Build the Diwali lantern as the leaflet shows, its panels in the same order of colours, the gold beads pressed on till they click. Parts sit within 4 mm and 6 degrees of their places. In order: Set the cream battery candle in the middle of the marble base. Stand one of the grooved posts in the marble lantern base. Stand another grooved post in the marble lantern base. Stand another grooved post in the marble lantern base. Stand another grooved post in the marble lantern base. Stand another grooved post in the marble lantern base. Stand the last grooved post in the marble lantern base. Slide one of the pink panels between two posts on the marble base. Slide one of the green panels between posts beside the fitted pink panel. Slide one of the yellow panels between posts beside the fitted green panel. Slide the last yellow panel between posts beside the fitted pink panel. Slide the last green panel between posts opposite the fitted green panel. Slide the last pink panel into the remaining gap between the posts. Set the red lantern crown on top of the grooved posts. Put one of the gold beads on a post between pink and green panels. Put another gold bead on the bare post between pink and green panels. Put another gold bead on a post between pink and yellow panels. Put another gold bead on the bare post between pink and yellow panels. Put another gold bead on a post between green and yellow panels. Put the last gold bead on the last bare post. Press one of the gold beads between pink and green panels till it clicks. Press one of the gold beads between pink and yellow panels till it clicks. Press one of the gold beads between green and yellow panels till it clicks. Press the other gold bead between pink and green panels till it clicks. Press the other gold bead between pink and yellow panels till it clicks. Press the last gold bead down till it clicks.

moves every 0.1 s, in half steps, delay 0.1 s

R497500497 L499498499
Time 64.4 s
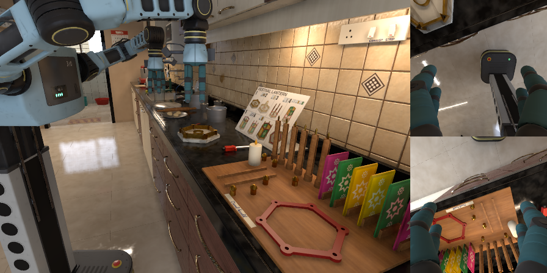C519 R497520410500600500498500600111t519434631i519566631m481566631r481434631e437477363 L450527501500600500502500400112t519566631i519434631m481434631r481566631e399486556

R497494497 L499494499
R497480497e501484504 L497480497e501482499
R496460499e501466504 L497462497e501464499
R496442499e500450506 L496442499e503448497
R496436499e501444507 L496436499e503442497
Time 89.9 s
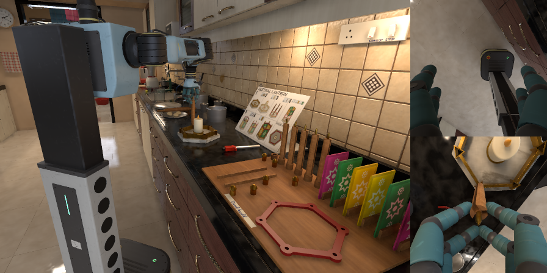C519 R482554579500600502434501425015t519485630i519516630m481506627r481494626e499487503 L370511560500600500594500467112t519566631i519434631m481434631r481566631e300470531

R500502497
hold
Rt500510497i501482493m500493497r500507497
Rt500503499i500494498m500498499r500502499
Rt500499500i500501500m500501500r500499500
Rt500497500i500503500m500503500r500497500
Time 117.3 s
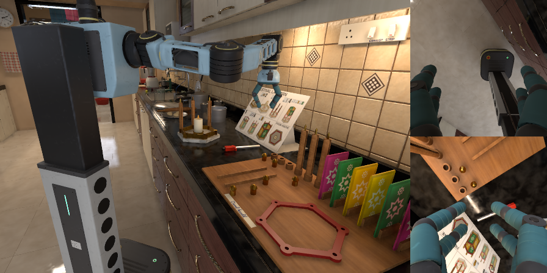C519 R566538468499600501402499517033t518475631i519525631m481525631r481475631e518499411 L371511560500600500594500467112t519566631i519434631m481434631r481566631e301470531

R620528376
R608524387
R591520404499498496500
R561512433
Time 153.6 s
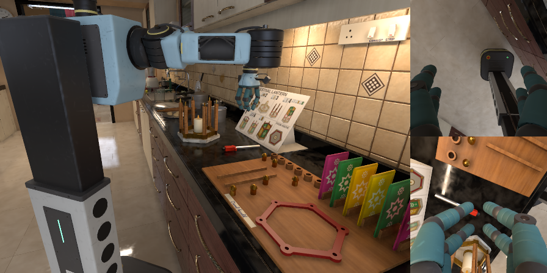C519 R549542473499600500430499428012t518486631i519514631m481514631r481486631e540490399 L383511529500600500595500468112t519566631i519434631m481434631r481566631e314470500

R602512358499436499500e456556414
R602514358499434499500e456546426
R600512356499436499500e457536436
R602512355497436497500e461524446
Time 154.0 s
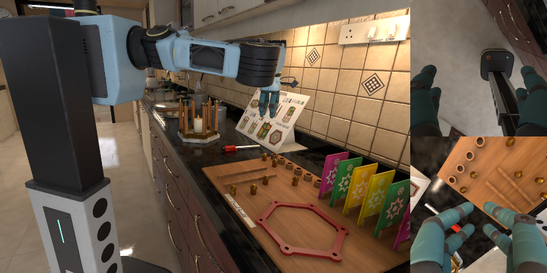C519 R565543452499600500458500409012t518486631i519514631m481514631r481486631e534498384 L383511529500600500595500468112t519566631i519434631m481434631r481566631e314470500

R602512355497436497500e468518458
R602512355497436497500e475510468
R602512355499436499500e485500478
R603510356499436499500e490496487
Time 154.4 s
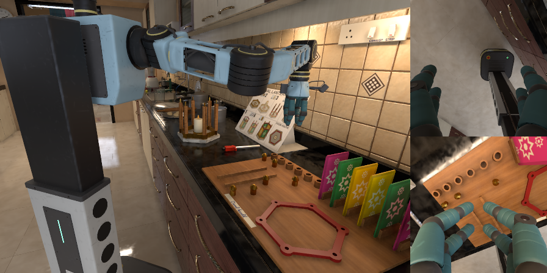C519 R580545430499600500490500400012t518486631i519514631m481514631r481486631e528502377 L384511529500600500595500468112t519566631i519434631m481434631r481566631e314470500

R603510356500436497500e500490497
R599512360499438496500e510486507
R581528383499448496500
R561540411497462497500
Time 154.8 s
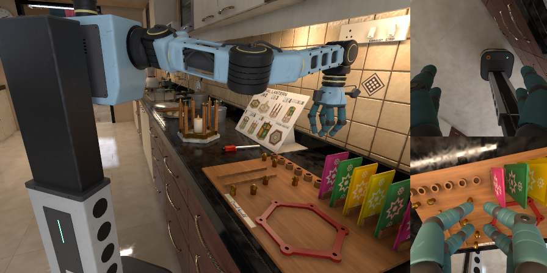C519 R596547409499600501523501403012t518486631i519514631m481514631r481486631e528501376 L384511529500600500595500468112t519566631i519434631m481434631r481566631e314470500

R535536444497478497500
R518522469497488497500
hold
hold
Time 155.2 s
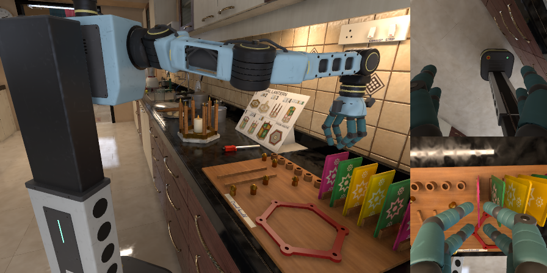C519 R602552401499600500535500406012t518486631i519514631m481514631r481486631e529500378 L384511529500600500595500468112t519566631i519434631m481434631r481566631e314470500

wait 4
R496498499
hold
hold
R496498499
